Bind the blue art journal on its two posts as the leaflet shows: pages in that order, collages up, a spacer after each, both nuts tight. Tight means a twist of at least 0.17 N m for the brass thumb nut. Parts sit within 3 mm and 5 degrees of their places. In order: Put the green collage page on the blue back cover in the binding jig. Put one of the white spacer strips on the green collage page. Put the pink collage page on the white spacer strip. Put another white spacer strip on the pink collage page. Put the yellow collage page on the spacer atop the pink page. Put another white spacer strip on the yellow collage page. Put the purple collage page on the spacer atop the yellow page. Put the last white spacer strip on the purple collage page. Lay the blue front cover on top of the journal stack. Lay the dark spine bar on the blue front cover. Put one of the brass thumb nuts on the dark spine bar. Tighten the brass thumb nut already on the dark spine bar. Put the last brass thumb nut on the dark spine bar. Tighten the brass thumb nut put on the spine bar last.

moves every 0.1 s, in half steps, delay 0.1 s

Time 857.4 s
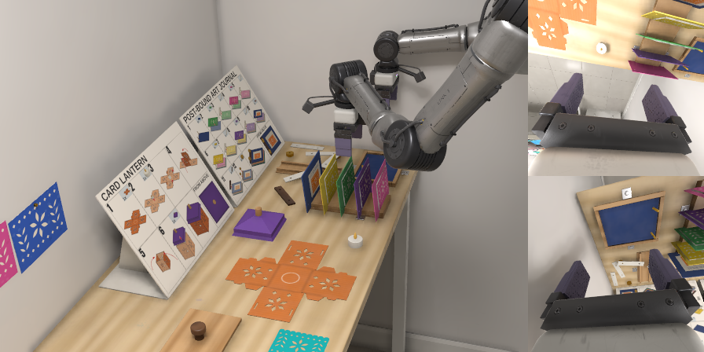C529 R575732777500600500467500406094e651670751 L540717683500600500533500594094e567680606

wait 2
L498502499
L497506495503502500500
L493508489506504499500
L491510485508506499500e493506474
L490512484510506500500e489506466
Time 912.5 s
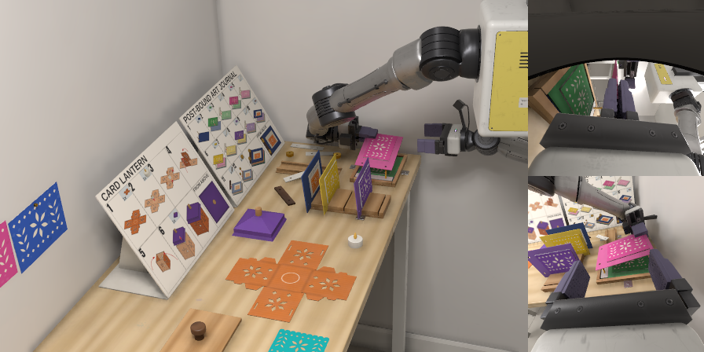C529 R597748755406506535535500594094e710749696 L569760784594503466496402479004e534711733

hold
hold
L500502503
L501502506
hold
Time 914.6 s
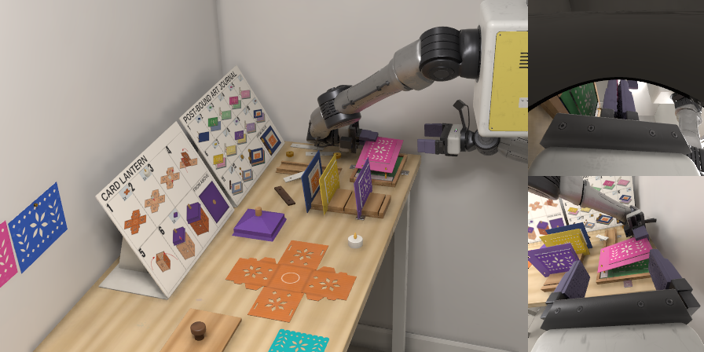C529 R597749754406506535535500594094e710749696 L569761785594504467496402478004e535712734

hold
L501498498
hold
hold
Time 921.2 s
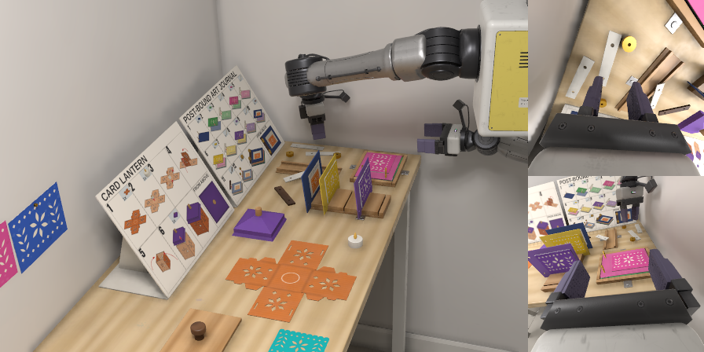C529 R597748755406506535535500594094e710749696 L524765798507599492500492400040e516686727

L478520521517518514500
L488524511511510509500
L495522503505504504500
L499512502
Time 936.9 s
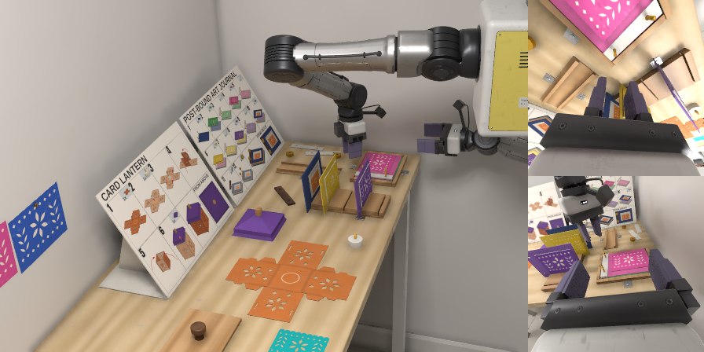C529 R597748755406506535535500594094e710749696 L547757751504600497536496407030e502663701

L482482493498462499500
L483482492498462499500
L482482493497462497500
L484482495497464497500
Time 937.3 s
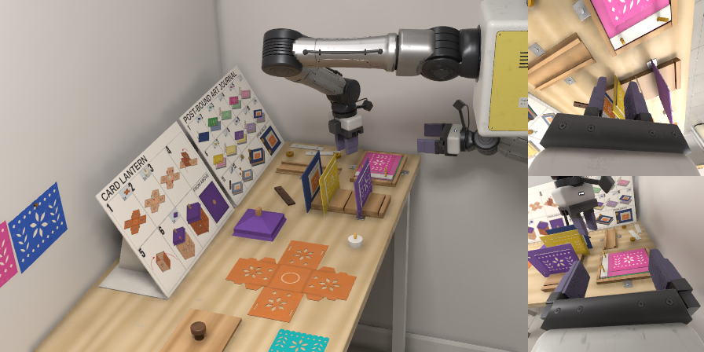C529 R597748755406506535535500594094e710749696 L543753749506600496562493422030e501657698

L482482493498462499500
L482482493498462499500
L482482493496462499500
L482484493496464499500
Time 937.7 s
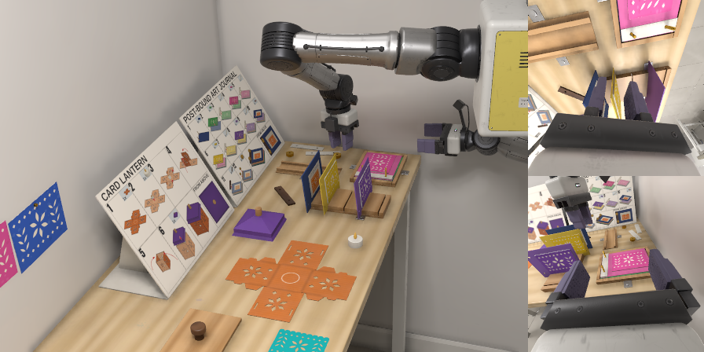C529 R597748755406506535535500594094e710749696 L539749748508600496581491443030e501652694

L484486495498466499500e499486482
L485490493498468499500e499490482
L489504491498480499500
L493518492498492499500
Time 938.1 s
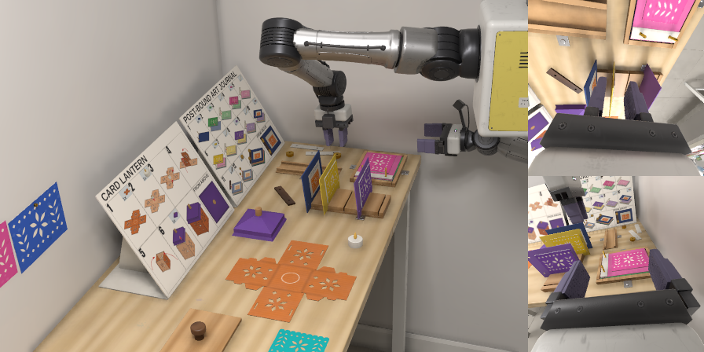C529 R597748755406506535535500594094e710749696 L536746746510599496593490465030e501650691

L498514496500498500500
hold
hold
hold
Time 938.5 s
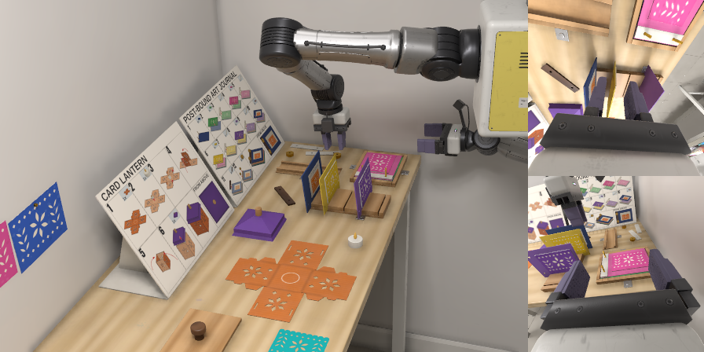C529 R597748755406506535535500594094e710749696 L535748745510599497594489466030e501650691

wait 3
L499516492
L497534482
L497542475
L497542475
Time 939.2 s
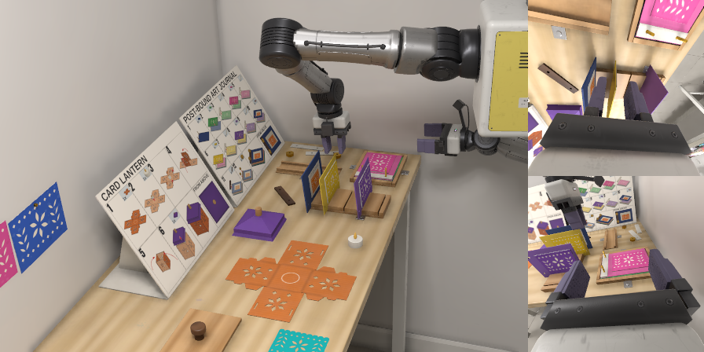C529 R597748755406506535535500594094e710749696 L535753743510599497594489466030e501652692

L497534482
L497522487
L499510494
hold
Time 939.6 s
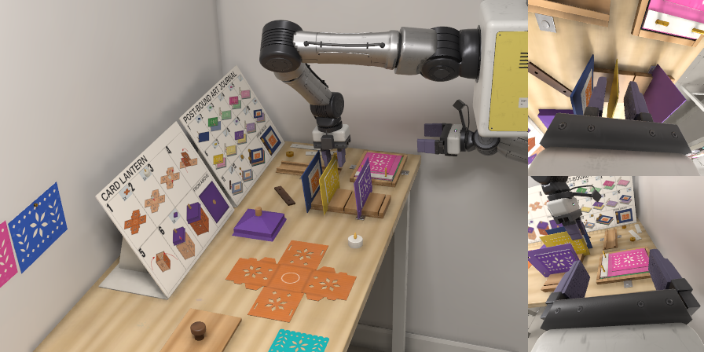C529 R597748755406506535535500594094e710749696 L534760739510599497594489466030e501654693

hold
L498500499500500500469
hold
L500500500
hold
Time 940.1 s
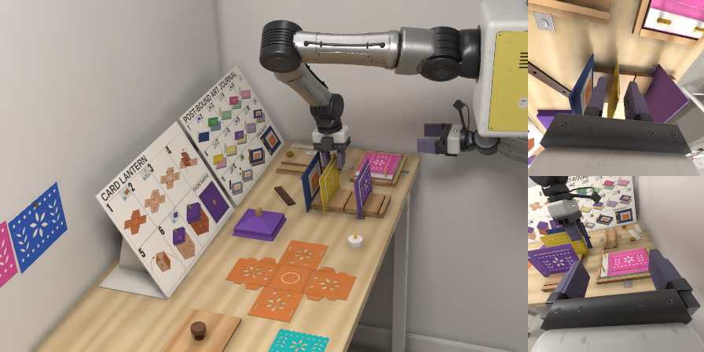C529 R597748755406506535535500594094e710749696 L534760739510599497594489466026e501653693

hold
hold
hold
hold
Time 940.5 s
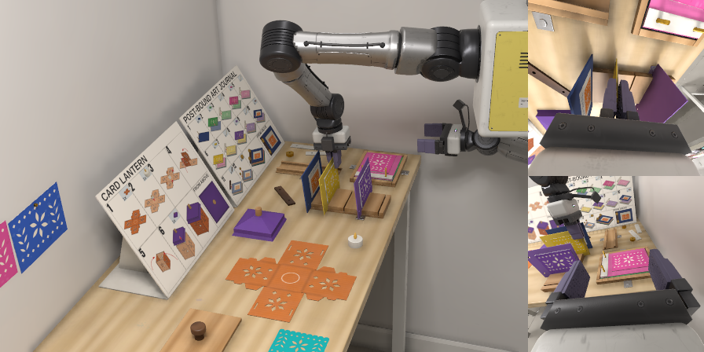C529 R597748755406506535535500594094e710749696 L535760739510599496594489467004e501654693

L497496503
L498476512
L500454523
L505436542
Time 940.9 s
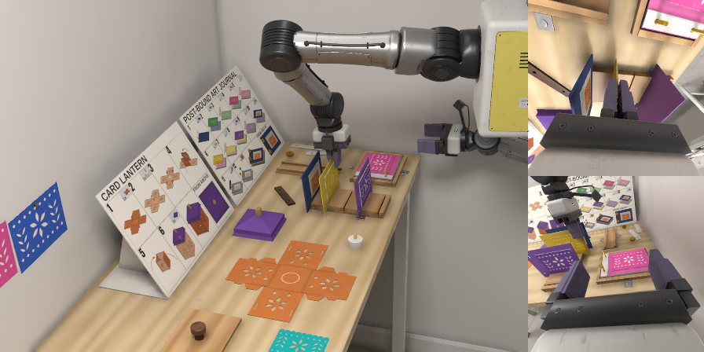C529 R597748754406506535535500594094e710749696 L535756741511599497594489467004e501652692

L510426557
L516422569
L519424575
L521426579
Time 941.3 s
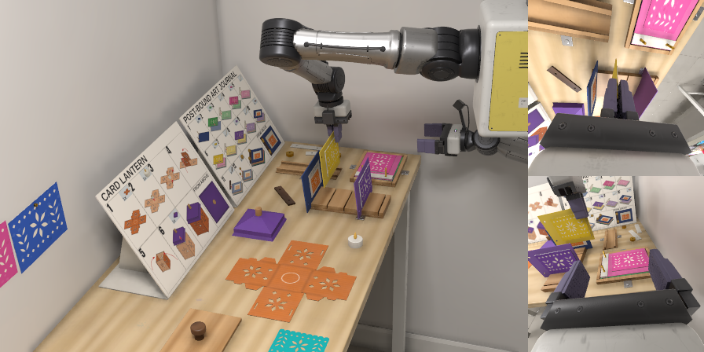C529 R597748755406506535535500594094e710749696 L537740754510599497594489466004e501652694

L524430578498500496500
L533452570495502483500
L541480561494502469500
L544498551493504464500
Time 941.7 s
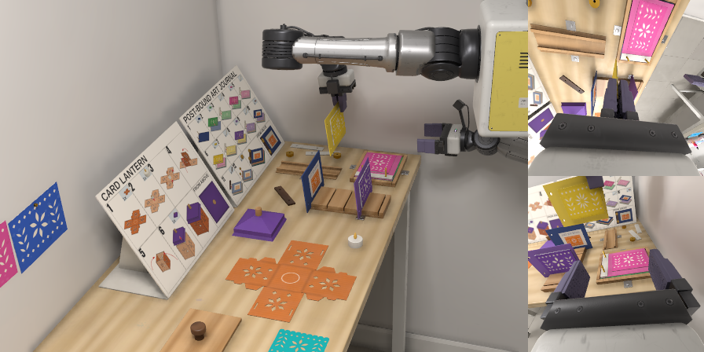C529 R597748755406506535535500594094e710749696 L543728770519598494592480466004e502661702

L545502544493504464500
L543504539492504462500
L543506539492504462500
L541506538492504462500
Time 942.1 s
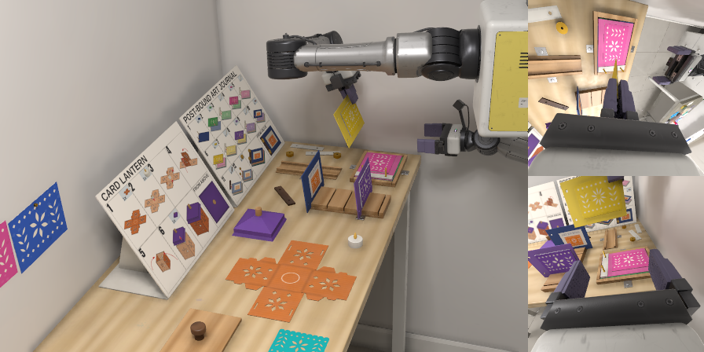C529 R597748755406506535535500594094e710749696 L553728779545588487581453465004e505670712

L539508534490504464500
L534516528492504465500e519536533
L529526518493504464500e519534531
L521534509492502462500
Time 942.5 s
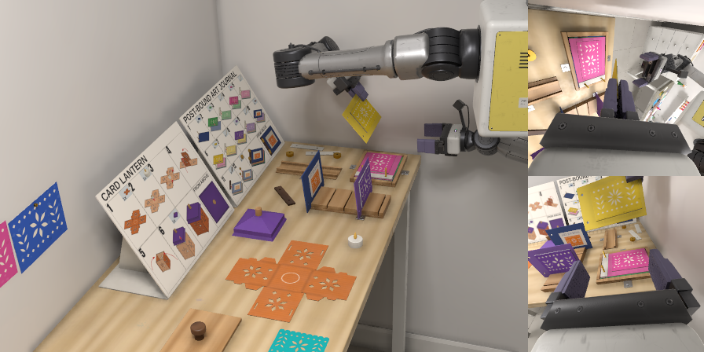C529 R597748755406506535535500594094e710749696 L561731786567572480564431466004e510678720

L517542501492502462500
L515546497492504462500
L514546496492504465500
L512546494492504465500
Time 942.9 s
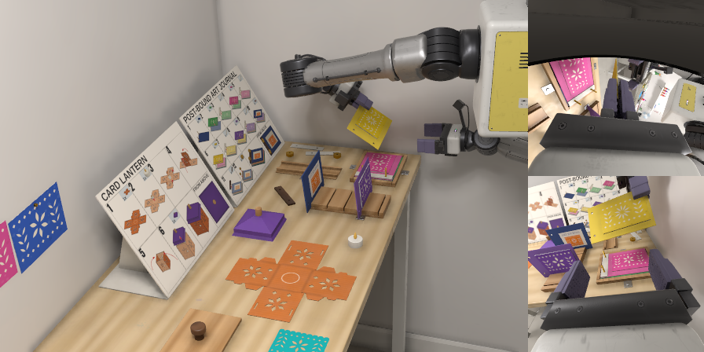C529 R597748755406506535535500594094e710749695 L565740786584548474541414470004e515689724

L512546494490504464500
L512548494492504462500
L514546496493504464500
L511542496492504468500
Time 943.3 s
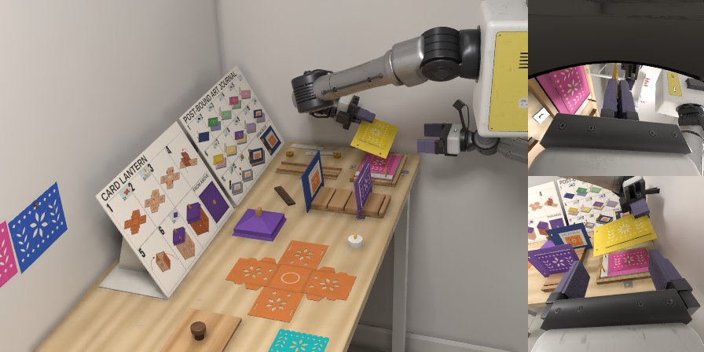C529 R597748755406506535535500594094e710749695 L567750785593522470514404475004e524703728

L508538496491504472500
L507534498494502482500
L504528498499502492500
L500516500
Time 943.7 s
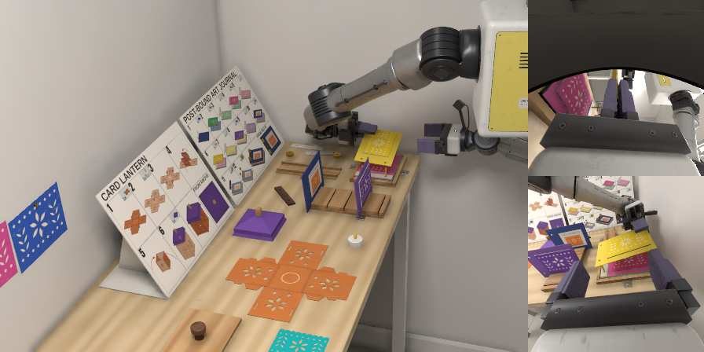C529 R597748755406506535535500594094e710749695 L569758785594504467497402479004e533712733

L499506502500500500500
hold
hold
L501500498
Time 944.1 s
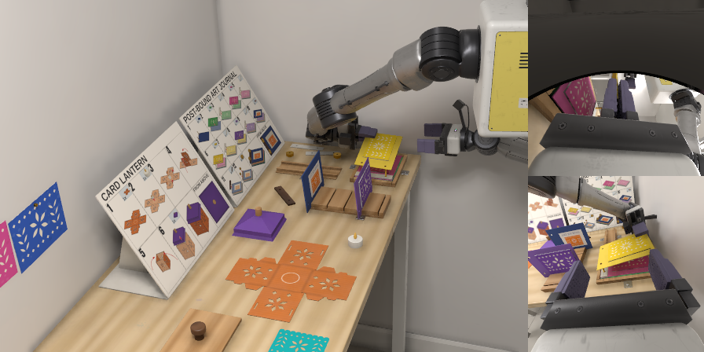C529 R597748755406506535535500594094e710749696 L569760785594503467496402479004e534712733

hold
hold
hold
hold
L500504500
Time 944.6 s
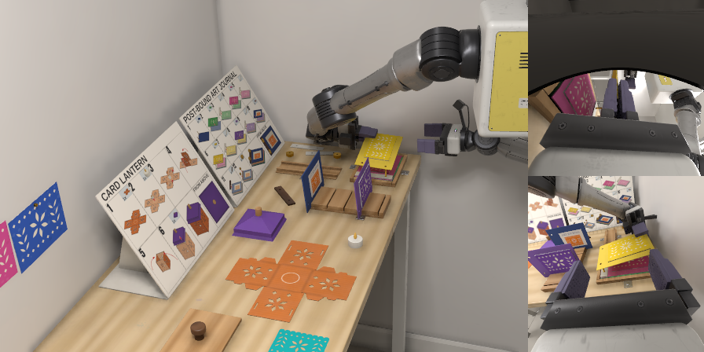C529 R597748755406506535535500594094e710749696 L569760785594503467496402479004e534712733

L500506500
L502508501
L502512501
L500514500
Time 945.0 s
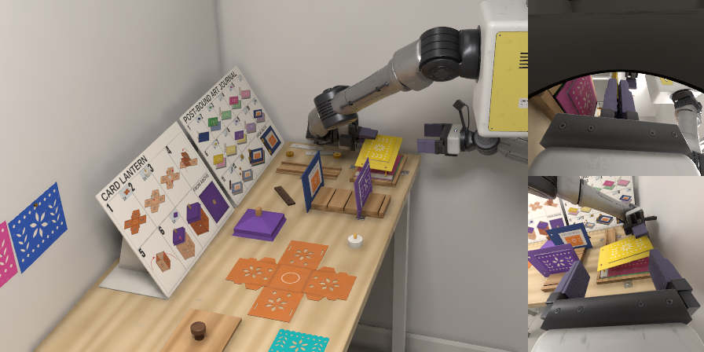C529 R597748755406506535535500594094e710749696 L569761785594503467496402479004e536713734

L500514497
L501514498
hold
L500502500
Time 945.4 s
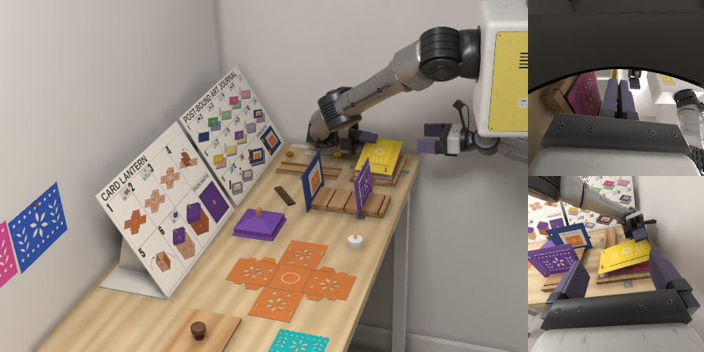C529 R597748755406506535535500594094e710749696 L569764785594503467496402479004e538715735

hold
hold
hold
L500500500500500500540
L500500500500500500540
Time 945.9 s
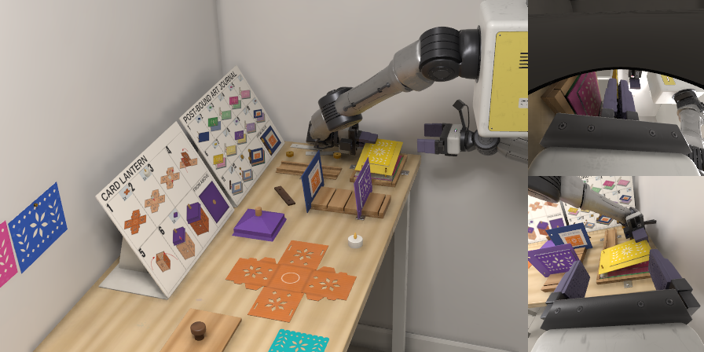C529 R597748755406506535535500594094e710749696 L569764785594504467496402479004e538715735

L500500500500500500540
L500500500500500500540
L500500500500500500540
L500500500500500500537
hold
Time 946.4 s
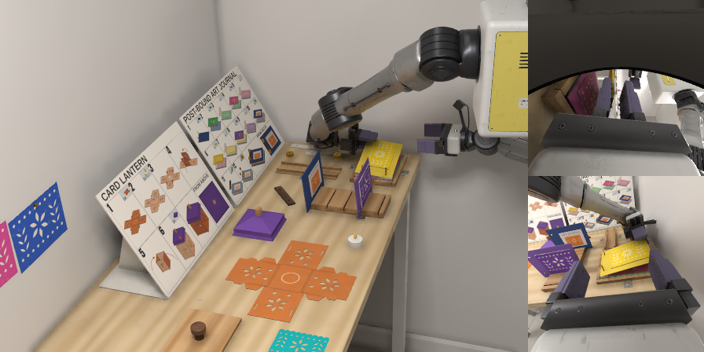C529 R597748755406506535535500594094e710749696 L569764785594504467496402479026e538715735

hold
hold
hold
L499500502
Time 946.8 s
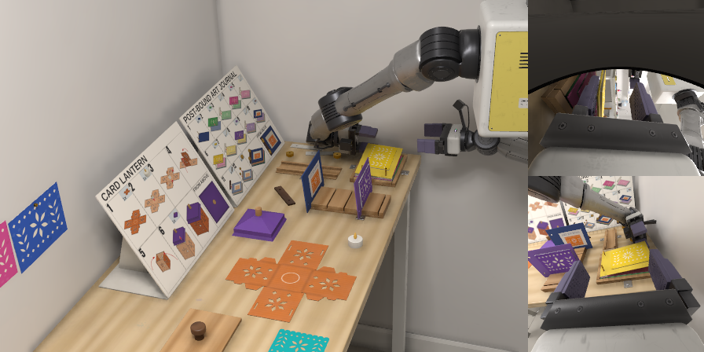C529 R597748755406506535535500594094e710749696 L569764785594504467496402479050e538715735

L490500502502500507500
L479500506506500518500
L467500509509500528500e470466499
L464498512512500533500e464458497
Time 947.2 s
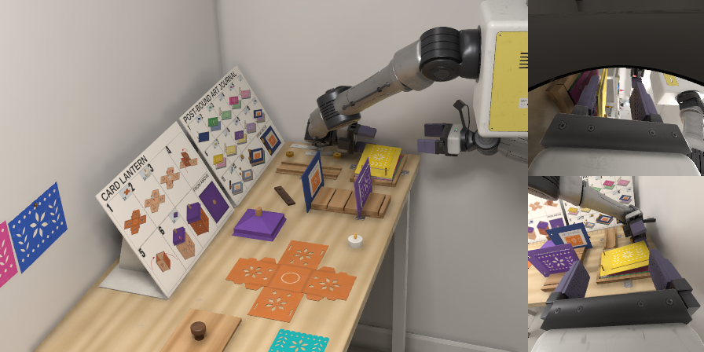C529 R597748754406506535535500594094e710749696 L566764785594513467505403476050e535711735

L471484510512500536500e448450481
L482470503512500536500e439444471
L486462502515502535500e441438471
L486462502516504534484
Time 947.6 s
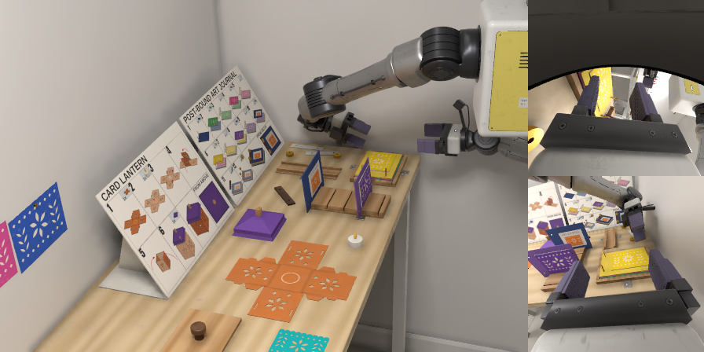C529 R597748755406506535535500594094e710749696 L561760787586540469530410467050e523699730

L477474500517510529500
L467488496520518523500
L460496496521524519500
L458498497520526516500
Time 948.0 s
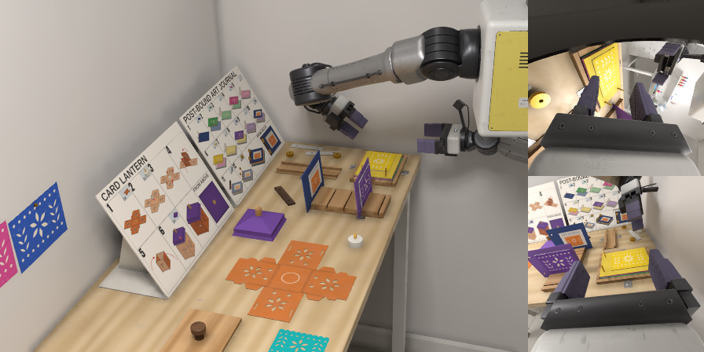C529 R597748755406506535535500594094e710749696 L555755787573561469543424451045e518691727

L457500499522526518500
L457500499522526518500
L457500499522528518500
L457502499522528518500
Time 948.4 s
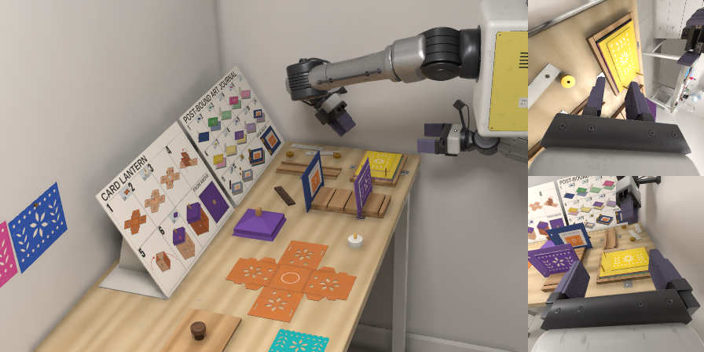C529 R597748755406506535535500594094e710749696 L545755786557575467540439431034e516688726

L459504503522526518500
L459506506521526519500
L461510510521526519500
L463514514522526518500
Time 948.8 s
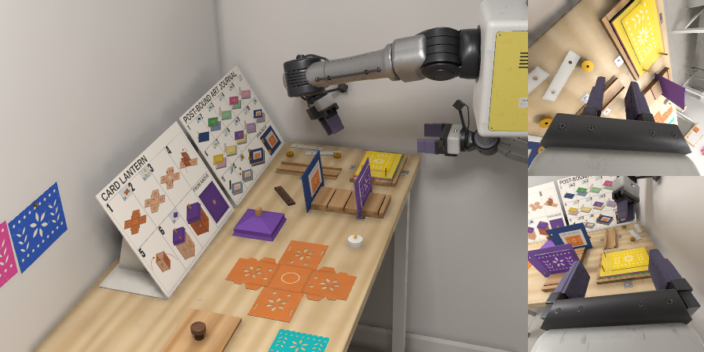C529 R597748755406506535535500594094e710749696 L536756787540587470531457415034e514685725

L464516520520526516500
L466518524522526518500
L467520525522526518500
L467522525522526518500
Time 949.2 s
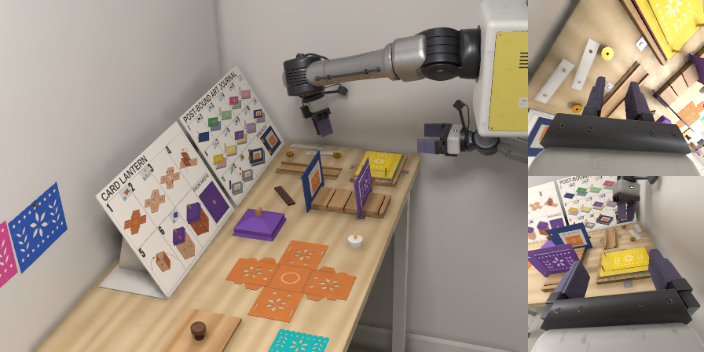C529 R597748755406506535535500594094e710749696 L528760792523595479518475405034e515685726

L466520526522526518500
L466520526522526518500
L470520525520524516500e500496503
L474520523519522515500
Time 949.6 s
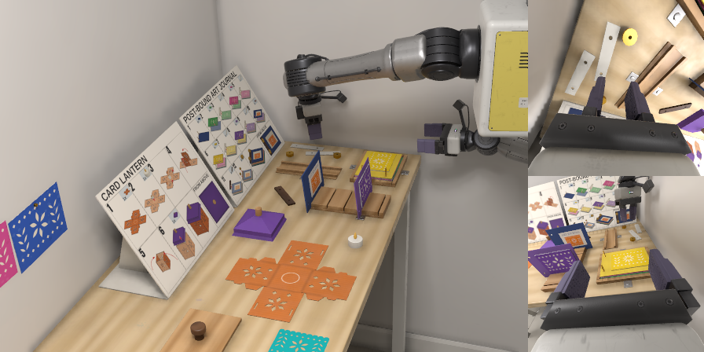C529 R597748755406506535535500594094e710749696 L521765797507599492500492400034e515686726

L481520518514514511500
L489526507508508506500
L496518502
L500506500
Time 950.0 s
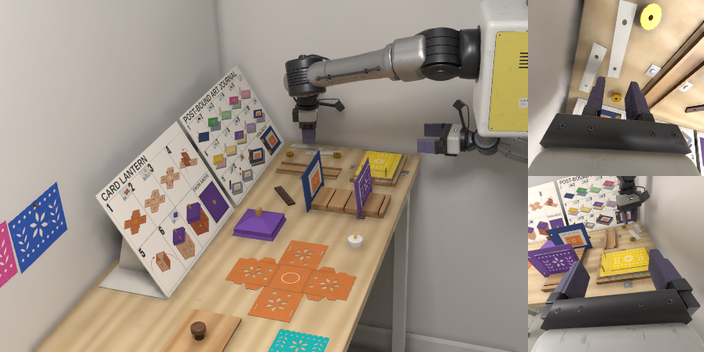C529 R597748755406506535535500594094e710749696 L518770800500600500491500400034e516687727

hold
hold
hold
hold
hold
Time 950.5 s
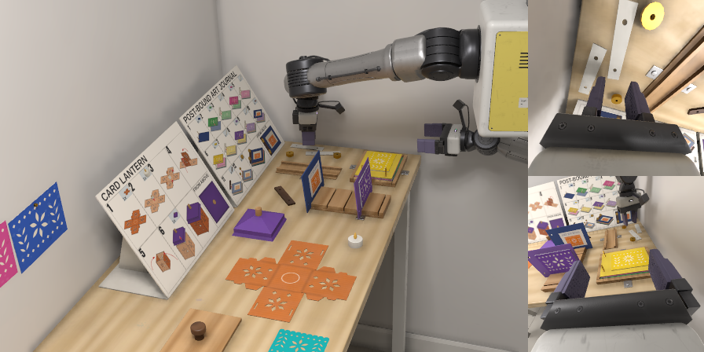C529 R597748755406506535535500594094e710749696 L518770800500600500491500400034e516687727

L496516502500500500497
L493534502
L494546501
L494544501
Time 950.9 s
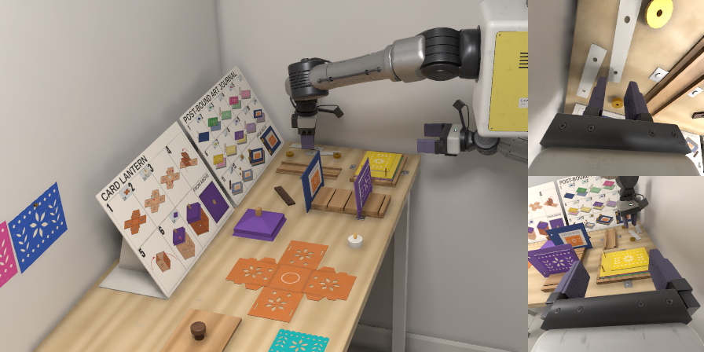C529 R597748755406506535535500594094e710749696 L516776801500600500491500400031e518691729

L496530502
L497516503
L499510502
L500508500
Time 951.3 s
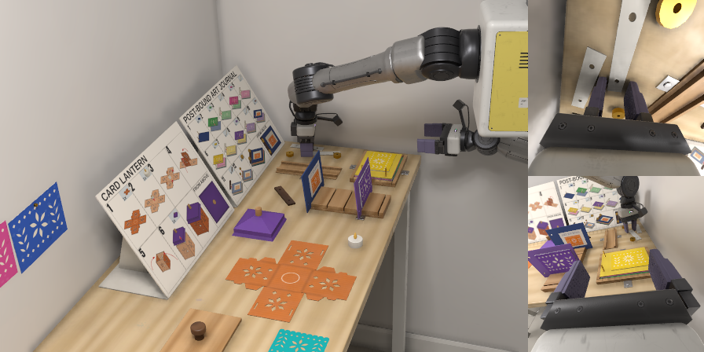C529 R597748755406506535535500594094e710749696 L516781801500600500491500400031e520694730

L501506498
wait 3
L501502498
L501500498500500500469
hold
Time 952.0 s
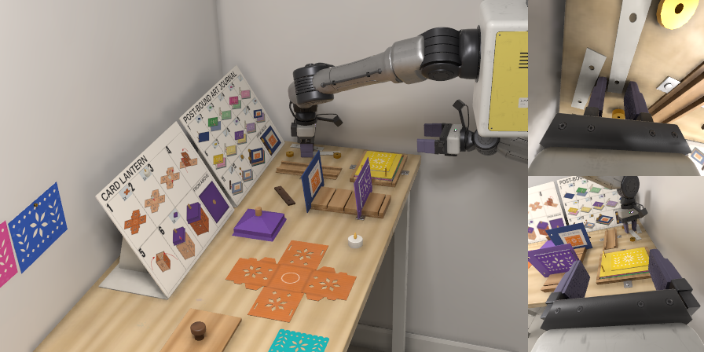C529 R597748755406506535535500594094e710749696 L516781801500600500491500400031e520694730

L500498500
hold
hold
L500500500
hold
